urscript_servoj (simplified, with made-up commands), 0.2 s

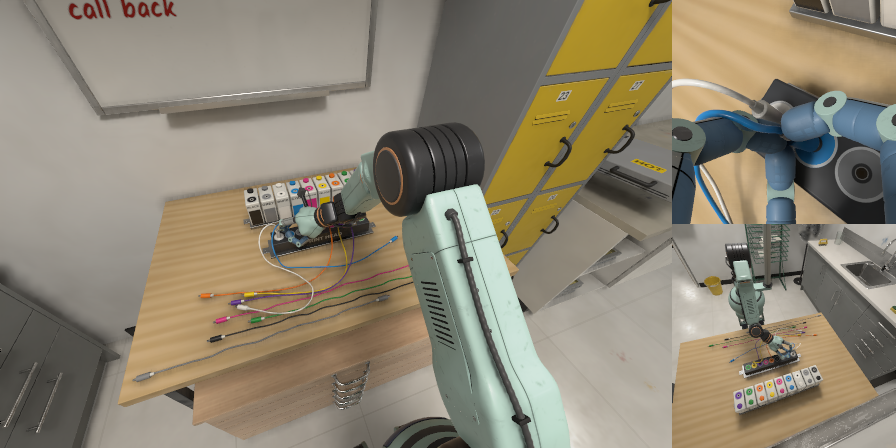R joints 1 38 98 90 42 20, 623 158 75, 46 66 -59, 9 -70 -71, 5, tips 0 -7 134, 17 -2 130, -8 2 131. Torso joints 291. Base. Camera 46 185 647, 68 -23 -70, -32 -95 0
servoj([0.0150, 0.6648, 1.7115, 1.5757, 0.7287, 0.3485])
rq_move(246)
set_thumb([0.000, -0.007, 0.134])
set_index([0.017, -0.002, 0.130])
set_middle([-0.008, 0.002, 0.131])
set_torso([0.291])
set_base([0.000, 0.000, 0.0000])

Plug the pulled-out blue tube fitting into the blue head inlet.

servoj([0.0163, 0.6552, 1.7073, 1.5460, 0.7232, 0.3868])
rq_move(255)
set_thumb([0.000, 0.010, 0.122])
set_index([-0.004, -0.002, 0.120])
set_middle([0.004, -0.002, 0.120])
